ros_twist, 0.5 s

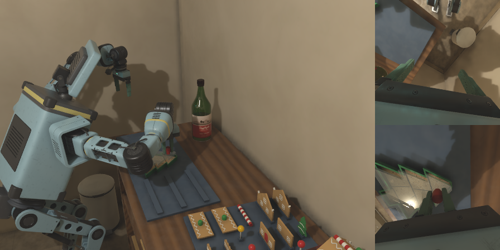R 430 -413 71, 0 -1 -100, 94 -34 1, 23. L 467 20 245, 0 0 -100, 0 100 0, 110. Base. Camera -364 -1526 855, 57 69 -43, 76 -65 -3

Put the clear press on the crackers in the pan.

right_twist: {linear: {x: 0.000, y: 0.001, z: -0.033}, angular: {x: 0.00, y: 0.00, z: 0.00}}
right_gripper: {position: 0.013}
left_twist: {linear: {x: 0.000, y: 0.000, z: 0.000}, angular: {x: 0.00, y: 0.00, z: 0.00}}
left_gripper: {position: 0.110}
cmd_vel: {linear: {x: 0.000, y: 0.000}, angular: {z: 0.000}}
